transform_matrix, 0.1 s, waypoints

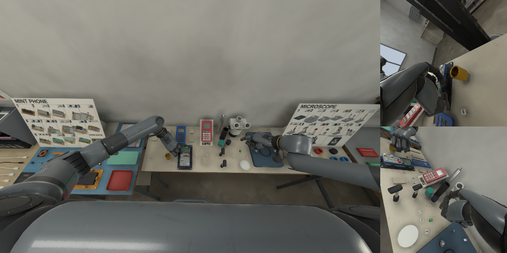R 417 -327 133, -1 1 -100, 83 56 0, 0, tips 36 77 94, 30 110 121, 6 40 65, -13 37 60. L 439 96 42, 16 -30 -94, 80 60 -5, 7, tips 17 -30 108, 25 -62 109, 6 -44 75, -13 -40 66. Base. Camera 122 1 757, 56 1 -83, 2 -100 0
right matrix: -0.560 0.828 -0.008 0.417 0.828 0.560 0.014 -0.327 0.016 0.001 -1.000 0.133; gripper: 0.000; thumb: 0.036 0.077 0.094; index: 0.030 0.110 0.121; middle: 0.006 0.040 0.065; ring: -0.013 0.037 0.060
left matrix: -0.580 0.798 0.160 0.439 0.742 0.600 -0.299 0.096 -0.335 -0.055 -0.941 0.042; gripper: 0.007; thumb: 0.017 -0.030 0.108; index: 0.025 -0.062 0.109; middle: 0.006 -0.044 0.075; ring: -0.013 -0.040 0.066
base: 0.000 0.000 0.000

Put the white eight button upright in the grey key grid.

right matrix: -0.550 0.835 -0.011 0.416 0.835 0.550 0.012 -0.326 0.016 -0.003 -1.000 0.133; thumb: 0.036 0.078 0.094; index: 0.029 0.110 0.120; middle: 0.006 0.040 0.064
left matrix: -0.722 0.639 0.267 0.469 0.569 0.767 -0.297 0.120 -0.394 -0.063 -0.917 0.037; middle: 0.006 -0.044 0.074
base: 0.001 0.000 0.000
